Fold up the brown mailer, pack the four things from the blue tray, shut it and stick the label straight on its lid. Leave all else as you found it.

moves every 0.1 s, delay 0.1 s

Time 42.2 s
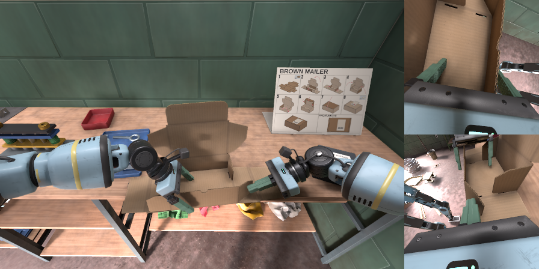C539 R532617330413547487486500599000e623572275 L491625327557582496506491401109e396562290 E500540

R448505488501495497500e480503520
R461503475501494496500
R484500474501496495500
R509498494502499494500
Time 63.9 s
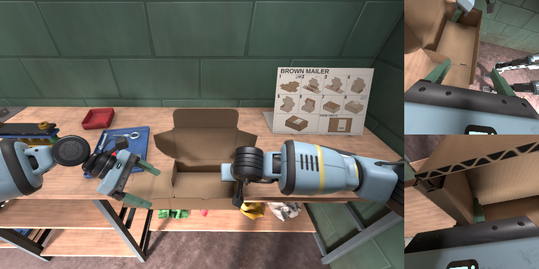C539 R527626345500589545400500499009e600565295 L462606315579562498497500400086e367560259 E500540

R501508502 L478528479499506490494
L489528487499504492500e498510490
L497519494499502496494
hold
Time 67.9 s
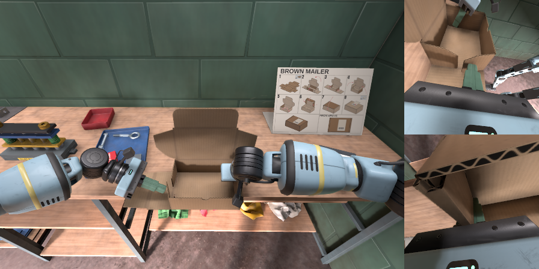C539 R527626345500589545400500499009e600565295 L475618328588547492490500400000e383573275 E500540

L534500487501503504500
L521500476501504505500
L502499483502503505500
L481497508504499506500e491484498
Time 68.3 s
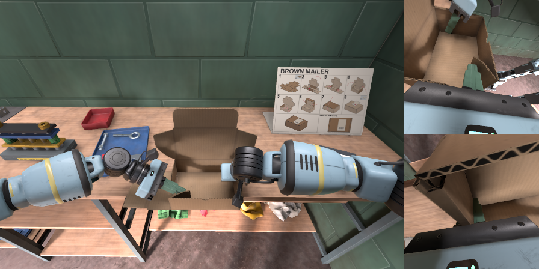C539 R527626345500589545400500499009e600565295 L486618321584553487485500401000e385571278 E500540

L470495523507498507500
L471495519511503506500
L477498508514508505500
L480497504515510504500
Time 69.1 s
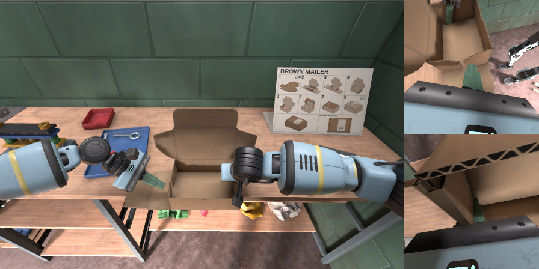C539 R527626345500589545400500499009e600565295 L467615328574567497467532411000e377563272 E500540

L481500500514510505500
L481501500515510504500
L480503499515510504500
L480504498514510504500
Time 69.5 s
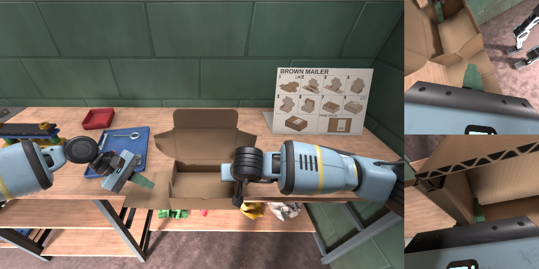C539 R527626345500589545400500499009e600565295 L459615327569572502452548426000e372561267 E500540

L480505497514510504500
L480506496515510504500e489494486
L480506496515510504500
L480506496515510504500
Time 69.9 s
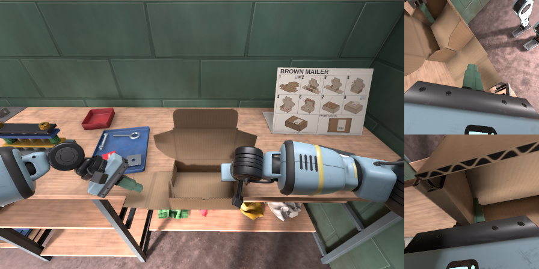C539 R527626345500589545400500499009e600565295 L450617325565576508439558447000e367559261 E500540

L480507496514510504500
L480507496514510505500
L480507496515510505500
L480507496515510504500
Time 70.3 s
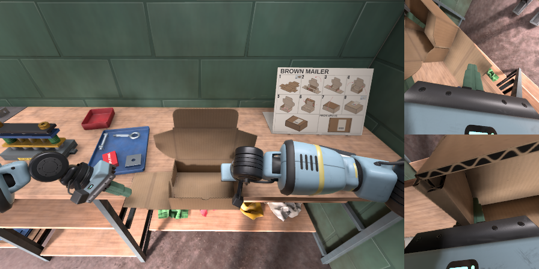C539 R527626345500589545400500499009e600565295 L441619322561577516428563470000e363558253 E500540

L480506496514510504500
L481506496514510504500
L484506497512508503500
L492504498506504502500
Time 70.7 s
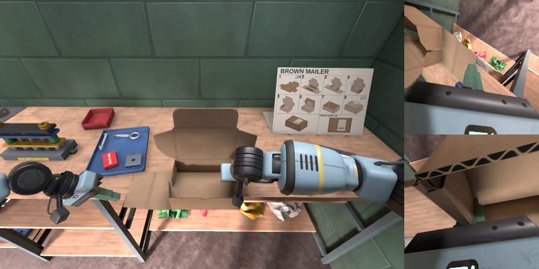C539 R527626345500589545400500499009e600565295 L432622320560576525422562497000e360557245 E500540

hold
hold
hold
hold
hold
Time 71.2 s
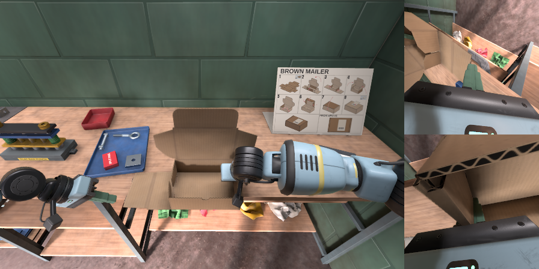C539 R527626345500589545400500499009e600565295 L432622319559577525421561499000e360557245 E500540

L500501502
L500501503
L500501502
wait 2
L500522501
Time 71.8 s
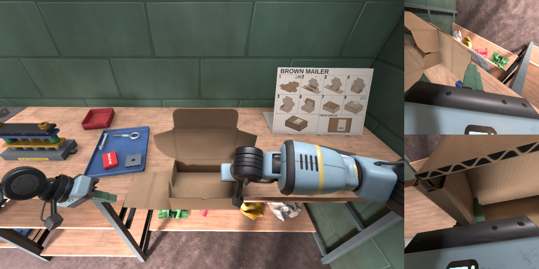C539 R527626345500589545400500499009e600565295 L432622320559577525421561499000e360557245 E500540

L502541500
L513536500
L521514502
L519485503e502495508
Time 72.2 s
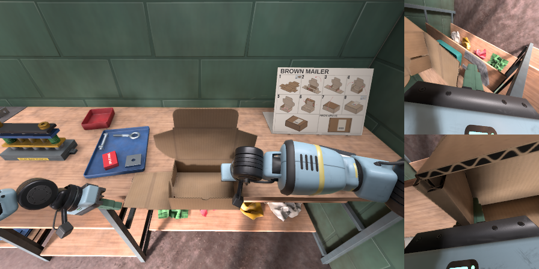C539 R527626345500589545400500499009e600565295 L435634320559577525421561499000e363563249 E500540

L512461503500500502500e498484503
L514452503e498483503
L523457502500500502500
L532471502500500500500
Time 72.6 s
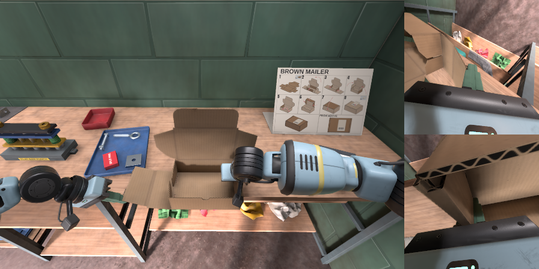C539 R527626345500589545400500499009e600565295 L442619320557578525420560498000e363557251 E500540

L538485505500500497500
L526500523500500495500
L513510544500501494500
L501517553
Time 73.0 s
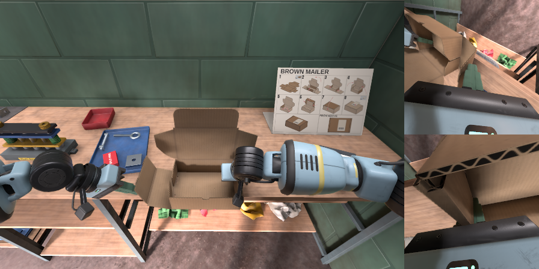C539 R527626345500589545400500499009e600565295 L453615327560576525422562499000e368560261 E500540

L497518550
L492519533
L490517513501499500510e504504504
L500501503501498501500
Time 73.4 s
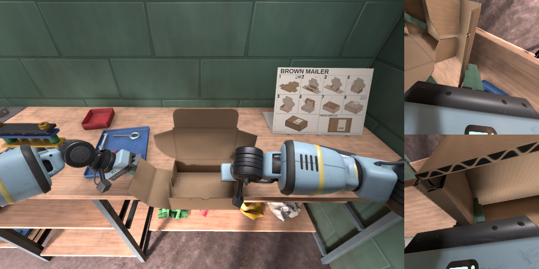C539 R527626345500589545400500499009e600565295 L450622343562574525423564499000e374565268 E500540

L515483501502498502527
L525477501503498502500
L528481501505497502524
L530486502506495504500
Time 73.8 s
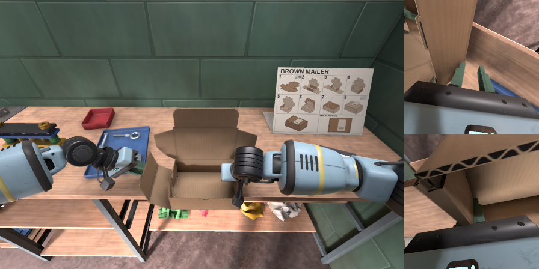C539 R528626345500589545400500499009e600565295 L456615343559575530422562499037e375561271 E500540

L530490503507495507510
L529494504507495510500
L527495504507495513500
L524497503506496515500
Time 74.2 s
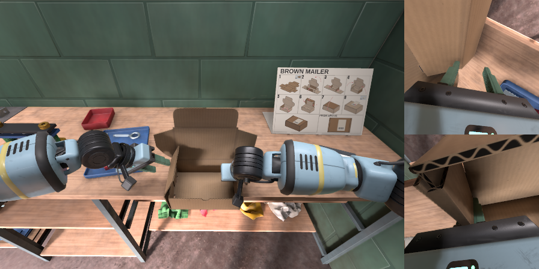C539 R527626345500589545400500499009e600565295 L469611344545579543413550498054e382560279 E500540

L524499503505498515494e530494526
L521507502503499516500e532494526
L515514502501499517497
L507517501499500516500
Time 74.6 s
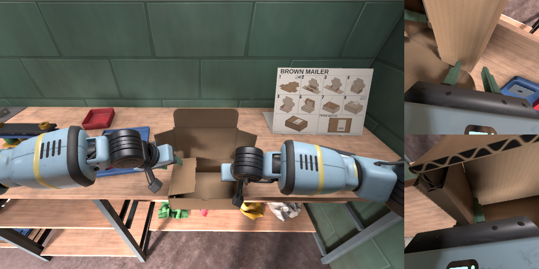C539 R527626345500589545400500499009e600565295 L476611345527583548405531499045e394558289 E500540

L501516501499500515500
L498518501500500514500
L498521500499500514500
L498515500499500509500
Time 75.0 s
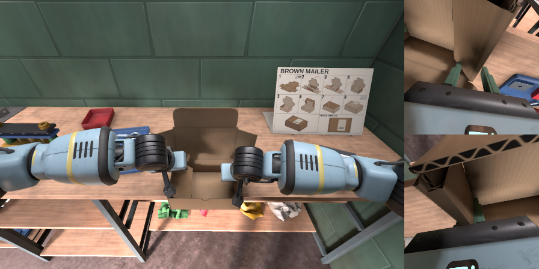C539 R527626345500589545400500499009e600565295 L478618345509587548401511499045e403558294 E500540

L498507501
hold
hold
hold
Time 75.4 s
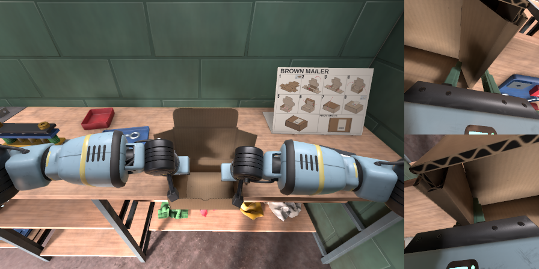C539 R527626345500589545400500499009e600565295 L477620345504588547400506499045e404558294 E500540

L498511501500500504497
L497518501500500506500
L497516501499500505500
L496507502500500504480e504498502
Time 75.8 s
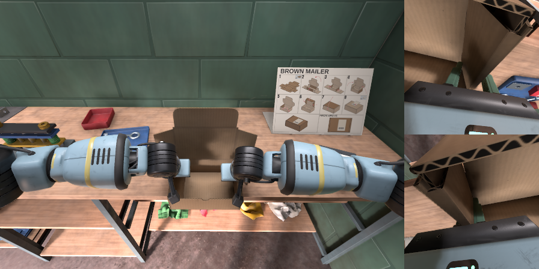C539 R527626345500589545400500499009e600565295 L476625345499588547400500499042e406560295 E500540

L495498501500500504500
L490494502500499505479
L491494502
L495497501500500504500
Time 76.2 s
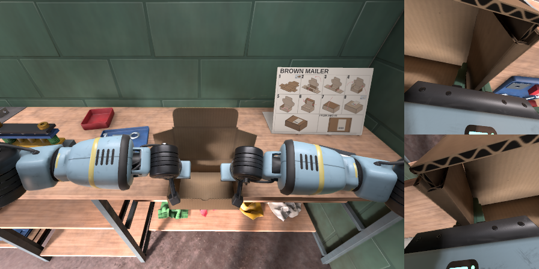C539 R527626345498589545400499498009e600565295 L475623345497588547400497498008e406558295 E500540

hold
hold
L499499501500500502497
L499499501500500502505
L499501501
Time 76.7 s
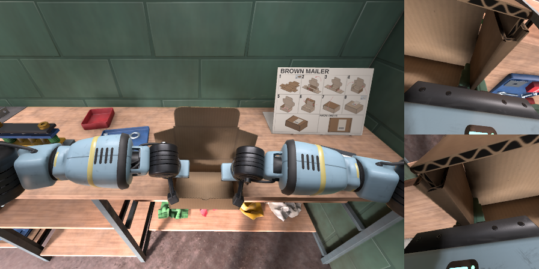C539 R527626345498589545400499498009e600565294 L475623345496588547400496499008e406558295 E500540

L499508501
L499516501500500502510
L499519501
L500514501
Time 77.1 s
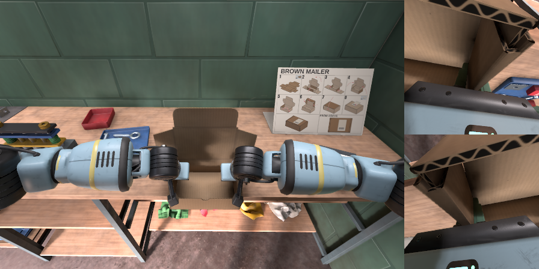C539 R527626345500589545400500498009e600565295 L475626345496588547400496499018e406560295 E500540

L500516501
L500517501
L500517502501500502491
L500518502
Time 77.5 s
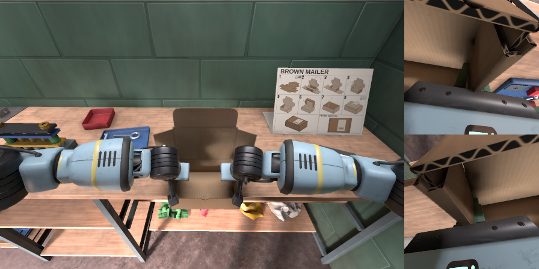C539 R527626346500589545400500498009e600565296 L475627345496589545400496499016e407561296 E500540

hold
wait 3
L498521502
L498524502
hold
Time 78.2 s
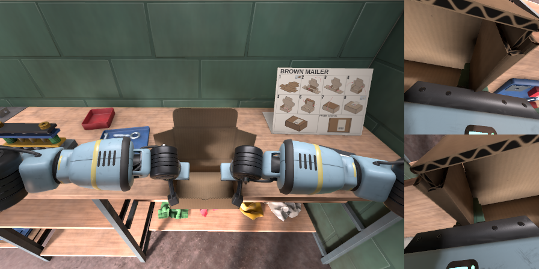C539 R527626346500589545400500498009e600565296 L475627345497589546400497499011e407561296 E500540

hold
L498514502502499503497e504502501
L498504502502499503497
L498494502502499503497
L498485502502500504497
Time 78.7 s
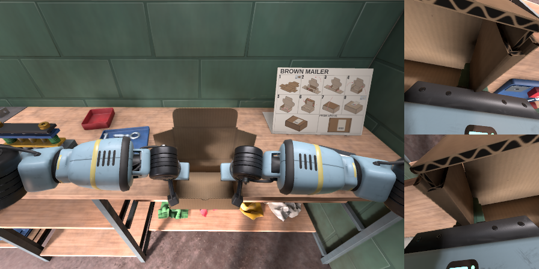C539 R527626345500589545400500498009e600565295 L475626344498589545400498499010e406560295 E500540

L499485502
L500490502
R504509500 L500494501502500501497
hold
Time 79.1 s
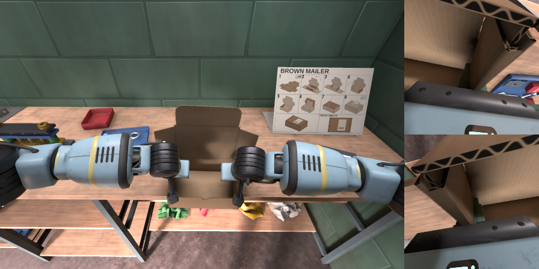C539 R526626345496589546400497498009e601565294 L474623344494589546400494498008e407558295 E500540

L500498502
L500506502
L500515501502500499504
L499520501502500500500
